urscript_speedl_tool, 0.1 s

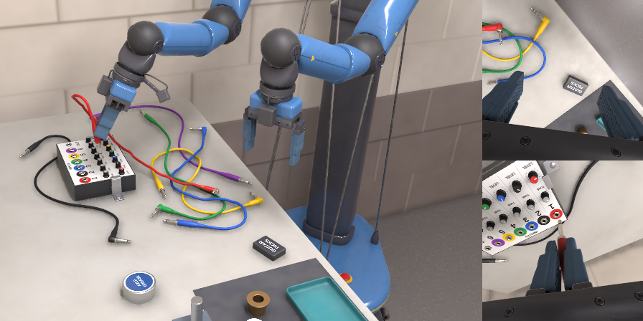R -267 696 1262, -42 88 -24, 21 -16 -96, 11. L 99 672 1169, 0 100 0, 87 0 -49, 94. Camera 858, 3 51 86, 100 -5 0

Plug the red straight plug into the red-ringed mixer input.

speedl(in_tool([0.011, -0.001, 0.115, 0.14, -0.25, -0.49]), a=5) # right
rq_move(255) # right
speedl(in_tool([0.000, 0.001, 0.000, 0.00, 0.00, 0.00]), a=5) # left
rq_move(0) # left
